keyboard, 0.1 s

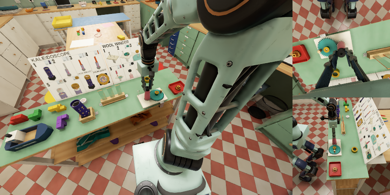R 8 452 424, 0 100 0, -89 0 -45, 28. Camera 1353, 0 80 60, 100 0 0

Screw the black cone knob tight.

> x6
